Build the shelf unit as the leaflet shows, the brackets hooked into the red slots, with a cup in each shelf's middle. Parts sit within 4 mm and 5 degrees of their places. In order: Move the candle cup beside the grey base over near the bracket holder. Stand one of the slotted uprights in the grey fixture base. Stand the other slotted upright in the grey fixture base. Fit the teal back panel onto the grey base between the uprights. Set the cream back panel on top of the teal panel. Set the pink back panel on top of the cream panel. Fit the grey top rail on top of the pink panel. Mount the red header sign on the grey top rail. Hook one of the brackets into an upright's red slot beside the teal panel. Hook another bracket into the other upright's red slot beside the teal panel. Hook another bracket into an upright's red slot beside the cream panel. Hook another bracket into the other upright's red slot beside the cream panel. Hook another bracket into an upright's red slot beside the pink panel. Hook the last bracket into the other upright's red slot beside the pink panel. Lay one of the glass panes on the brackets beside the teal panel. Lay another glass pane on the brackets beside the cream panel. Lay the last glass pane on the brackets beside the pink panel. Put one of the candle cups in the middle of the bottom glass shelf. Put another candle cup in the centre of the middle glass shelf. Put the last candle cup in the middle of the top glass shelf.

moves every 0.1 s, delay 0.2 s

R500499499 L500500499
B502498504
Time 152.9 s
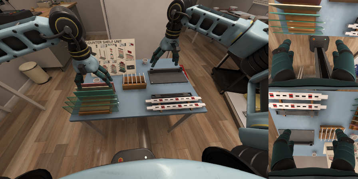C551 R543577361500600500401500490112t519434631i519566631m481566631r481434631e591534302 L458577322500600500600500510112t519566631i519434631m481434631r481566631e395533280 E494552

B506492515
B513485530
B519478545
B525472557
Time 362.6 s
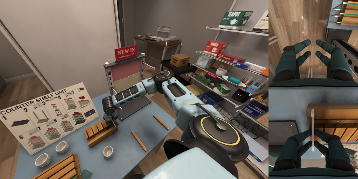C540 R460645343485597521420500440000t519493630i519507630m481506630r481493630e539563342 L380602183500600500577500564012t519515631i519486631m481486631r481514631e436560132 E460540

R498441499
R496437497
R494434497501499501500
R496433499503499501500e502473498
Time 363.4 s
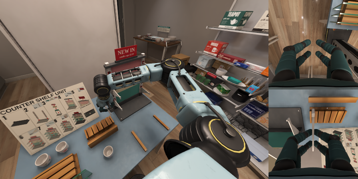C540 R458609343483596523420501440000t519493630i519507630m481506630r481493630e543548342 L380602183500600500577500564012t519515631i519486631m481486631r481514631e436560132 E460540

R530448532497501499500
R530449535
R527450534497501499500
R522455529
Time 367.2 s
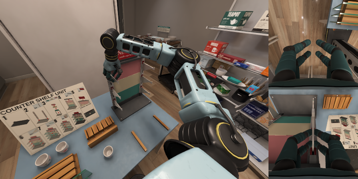C540 R469575368485597520421500439000t519493630i519507630m481506630r481492630e551539340 L380602183500600500577500564012t519515631i519486631m481486631r481514631e436560132 E460540

hold
Rt500499500r500498500
Rt500499500i500503500m500503500
Rt500498500m500503500r500498500
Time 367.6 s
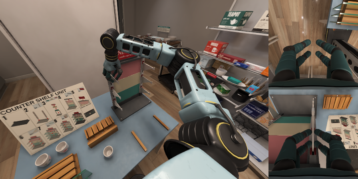C540 R469575368485597520421500439006t519489630i519511631m481510630r481489630e551539340 L380602183500600500577500564012t519515631i519486631m481486631r481514631e436560132 E460540

R502492498t500498501r500498501
R504484497m500502501
R505472494
R509465493t500493500i500507500m500507500r500494500
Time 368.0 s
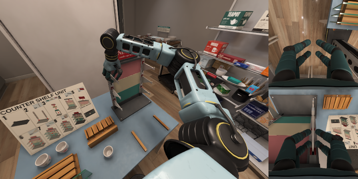C540 R470574368485597520421500439010t519487630i519513631m481513630r481487630e551539340 L380602183500600500577500564012t519515631i519486631m481486631r481514631e436560132 E460540

R520462493499496502500t500482500i500519500m500518500r500482500
R534466494498491503500t500473500i500528500m500528500r500472500
R550479496497486505500t500478500
R561496496496484506500
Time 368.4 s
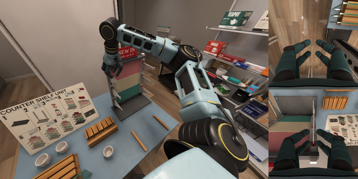C540 R472564366484597520421500438023t519480631i519519631m481519631r481481631e552536339 L380602183500600500577500564012t519515631i519486631m481486631r481514631e436560132 E460540

R564515495496485506500
R563529493495488504500
R559539491495491502500
R556543490495493501500
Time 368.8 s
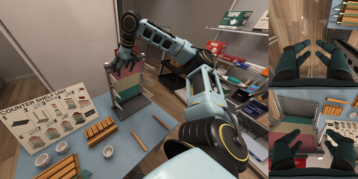C540 R489561365475596513432493427067t519458631i519541631m481542631r481458631e568541336 L380602183500600500577500564012t519515631i519486631m481486631r481514631e436560132 E460540

R554546488496495500500
R553546487496497499500
R553545486497499498500
R554543485497500496500
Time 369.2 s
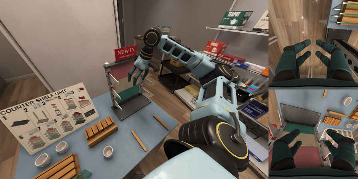C540 R507574362472596506439488421068t519458631i519542631m481542631r481458631e587551327 L380602183500600500577500564012t519515631i519486631m481486631r481514631e436560132 E460540

R556540484497501495500e532522458
R557536483497502494500e528522457
R559532482497504494500
R560528481497505493500
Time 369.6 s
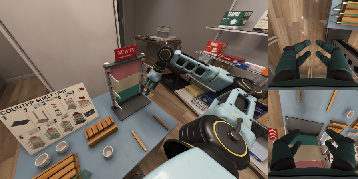C540 R525589357475597503440487421068t519458631i519542631m481542631r481458631e599558314 L380602183500600500577500564012t519515631i519486631m481486631r481514631e436560132 E460540

R563523480497507491500
R564517479497508490500
R565511478497509488500e513498453
R564506479498510487500e512486452
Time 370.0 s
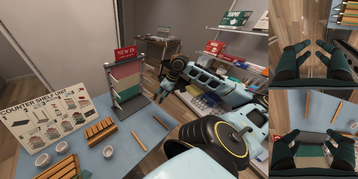C540 R545599351481598502435489425068t519458631i519542631m481542631r481458631e607565298 L380602183500600500577500564012t519515631i519486631m481486631r481514631e436560132 E460540

R556502481499509488500e508482459
R546500485499508490500e505486467
R529499491499506493500
hold
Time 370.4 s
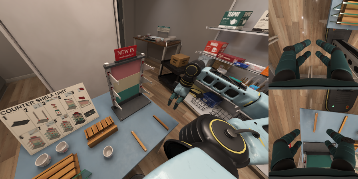C540 R566602344494600500426496433068t519458631i519542631m481542631r481458631e611563282 L380602183500600500577500564012t519515631i519486631m481486631r481514631e436560133 E460540

hold
R501500500500500499500
hold
R500499500
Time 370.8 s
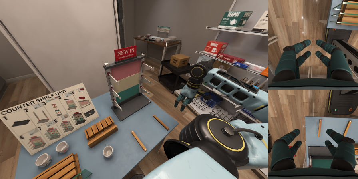C540 R573602342499600500423499437068t519458631i519542631m481542631r481458631e612561277 L380602183500600500577500564012t519515631i519486631m481486631r481514631e436560133 E460540

B499498499
B496492496
B491483492
B485474487
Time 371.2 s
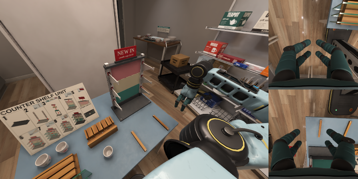C540 R574602342500600500423500436068t519458631i519542631m481542631r481458631e612561277 L380603183500600500577500564012t519515631i519486631m481486631r481514631e436560133 E460540

B480465483
B476457479
B473451476
B470447473
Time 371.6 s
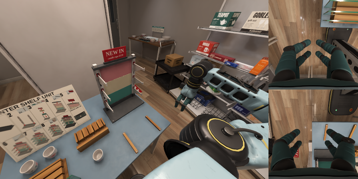C540 R574602342500600500423500436068t519458631i519542631m481542631r481458631e610561277 L381603183500600500577500564012t519515631i519486631m481486631r481514631e435560132 E460540

B468443472
B466441470
B466440470
B466440470
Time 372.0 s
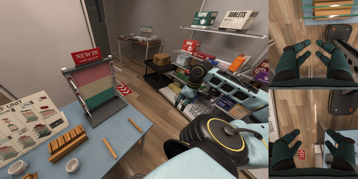C540 R574602342500600500423500436068t519458631i519542631m481542631r481458631e608561277 L380603183500600500577500564012t519515631i519486631m481486631r481514631e434560131 E460540

B467441471
R499500500 B468444472
B471449474
B475455477
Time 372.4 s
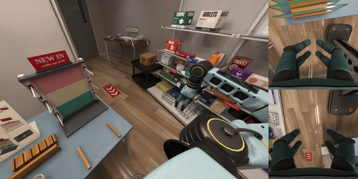C540 R573602342500600500423500436068t519458631i519542631m481542631r481458631e608561277 L380602183500600500577500564012t519515631i519486631m481486631r481514631e433560131 E460540

B479462481
B483469485
B487477489
B492486493
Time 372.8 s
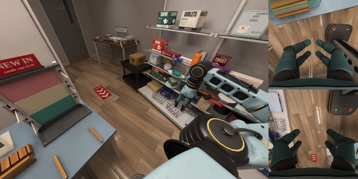C540 R573603341500600500423500436068t519458631i519542631m481542631r481458631e609561277 L380602183500600500577500564012t519515631i519486631m481486631r481514631e433560131 E460540

hold
hold
hold
hold
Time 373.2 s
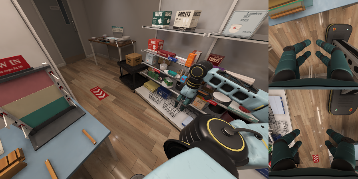C540 R573602341500600500423500436068t519458631i519542631m481542631r481458631e611561277 L380602183500600500577500564012t519515631i519486631m481486631r481514631e435560132 E460540

hold
hold
hold
hold
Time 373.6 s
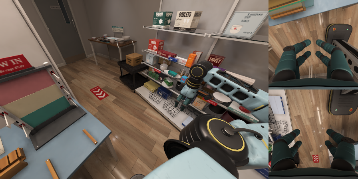C540 R573602342500600500423500436068t519458631i519542631m481542631r481458631e612561277 L380602183500600500577500564012t519515631i519486631m481486631r481514631e436560132 E460540

hold
E510499
E533496
E565492
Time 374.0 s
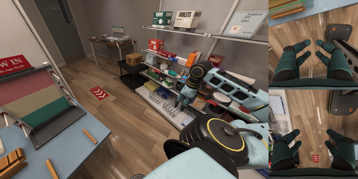C540 R574602342500600500423500436068t519458631i519542631m481542631r481458631e612561277 L380602183500600500577500564012t519515631i519486631m481486631r481514631e436560133 E460540

E599488
E626485
E644483
E650483
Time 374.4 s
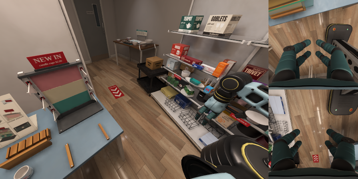C538 R601603317500600500408500460068t519458631i519542631m481542631r481458631e620562244 L371603219500600500592500540012t519515631i519486631m481486631r481514631e410560154 E476538

E644483
E626485
E598489
E562493
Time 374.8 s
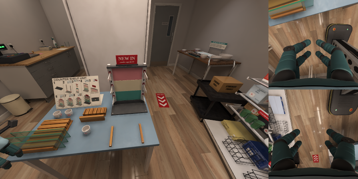C534 R631604242500600500402500521068t519458631i519542631m481542631r481458631e604563172 L387604296500600500598500479012t519515631i519486631m481486631r481514631e382561221 E512534

hold
hold
hold
hold
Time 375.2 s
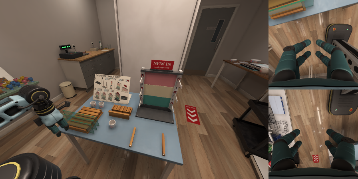C532 R629605206500600500412500547068t519458631i519542631m481542631r481458631e584564146 L409605325500600500588500453012t519515631i519486631m481486631r481514631e383562254 E528532

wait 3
L502500500500500499500
L506502501500499496500
L515503502500498491500e500498501
L524505503500496485500e500496500
L535504504500494479500e500494500
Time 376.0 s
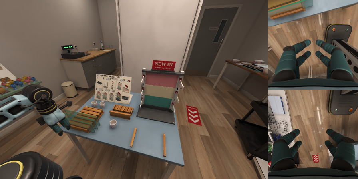C532 R629605205500600500412500548068t519458631i519542631m481542631r481458631e583564146 L410605325501600500588499453012t519515631i519486631m481486631r481514631e383562255 E528532

L545502505499491472500e500496500
Re500500500 L553497508498486465500e500494498
L558490512497480459500e500493498
Re500500500 L559482518495474455500e500491497
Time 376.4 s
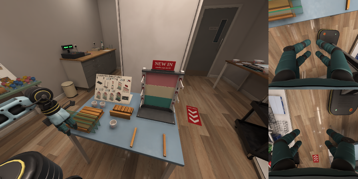C532 R629605205500600500412500548068t519458631i519542631m481542631r481458631e583564146 L421606326522598500589480458012t519515631i519486631m481486631r481514631e383561255 E528532

L555472527492466451500e501491497
L544464538488458448500e501490498
L527459551484450446500e501489497
L504461563479442446500e501489496
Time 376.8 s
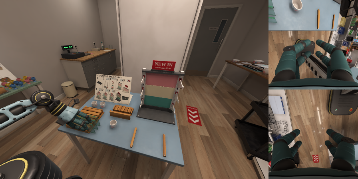C532 R629605205500600500412500548068t519458631i519542631m481542631r481458631e583564146 L441602331564577506577438482012t519515631i519486631m481486631r481514631e383558255 E528532

L478467571472436446500e501488497
L454477574465432445500e501489498
L435486571459431442500e501489499
L423497562454433438500e501490501
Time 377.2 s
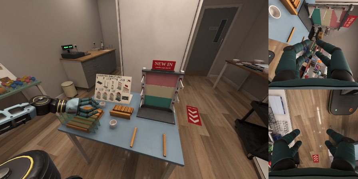C532 R629605205500600500412500548068t519458631i519542631m481542631r481458631e583564146 L447587350584536541523408533012t519515631i519486631m481486631r481514631e384554255 E528532

L417508551452434434500e501489504
L413522540452434433500e501488509
L410535532453432435500
L411545524453431442500
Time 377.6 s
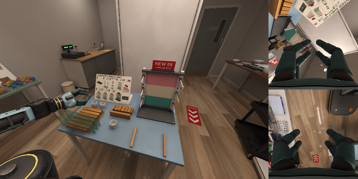C532 R629605205500600500412500548068t519458631i519542631m481542631r481458631e583564146 L424584373553520583433450555012t519515631i519486631m481486631r481514631e384550256 E528532

L421549515454433450500e500494536
L439548504455438458500
L461543494457444464500
L480537485458451470500
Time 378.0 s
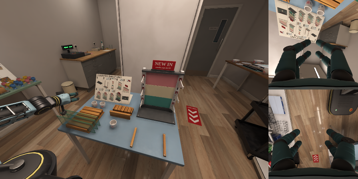C532 R629605205500600500412500548068t519458631i519542631m481542631r481458631e584564146 L394597383506548588404526492012t519515631i519486631m481486631r481514631e384545264 E528532

L494531480460459475500
L502525477463467480500e507505539
L506520477466474484500e508506536
L508514478470480488500e508507532
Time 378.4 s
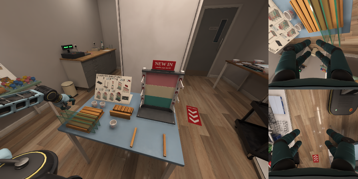C532 R629605205500600500412500548068t519458631i519542631m481542631r481458631e584564145 L383611379488585552441536428012t519515631i519486631m481486631r481514631e385547277 E528532

L509510480474485490500e507510526
L509507482479489492500e506508521
L508505486483492493500
L506503490489495495500
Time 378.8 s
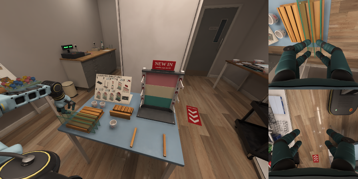C532 R629605205500600500412500548068t519458631i519542631m481542631r481458631e584564145 L385617371494598517467514407012t519515631i519486631m481486631r481514631e387549287 E528532

L504501494493497497500
hold
hold
hold
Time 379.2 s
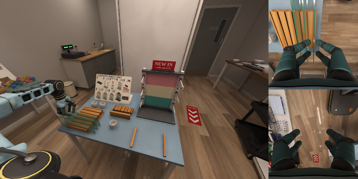C532 R629605205500600500412500548068t519458631i519542631m481542631r481458631e583564145 L388619367500600501474501403012t519515631i519486631m481486631r481514631e389551291 E528532

L500500499
L500505499
L500512499
L500521500
L501528500
